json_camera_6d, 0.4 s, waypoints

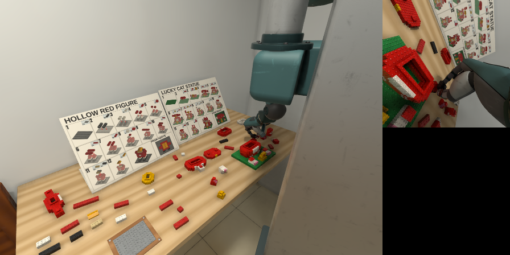R 311 37 902, 37 64 67, -62 -36 69, 9, tips 15 30 124, 16 64 126, 7 45 63. Base. Camera 533, -3 -88 -47
{"arm": {"position": [0.311, 0.037, 0.902], "rotation": [-0.690, 0.673, -0.267, -0.622, -0.362, 0.694], "gripper": 0.009, "thumb": [0.015, 0.030, 0.124], "index": [0.016, 0.064, 0.126], "middle": [0.007, 0.045, 0.063]}, "base": [0.000, 0.000, 0.000]}

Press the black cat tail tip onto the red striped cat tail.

{"arm": {"position": [0.311, 0.044, 0.906], "rotation": [-0.676, 0.690, -0.260, -0.636, -0.366, 0.679], "gripper": 0.000, "thumb": [0.016, 0.042, 0.121], "index": [0.017, 0.054, 0.123], "middle": [0.007, 0.044, 0.063]}, "base": [0.000, 0.000, 0.000]}
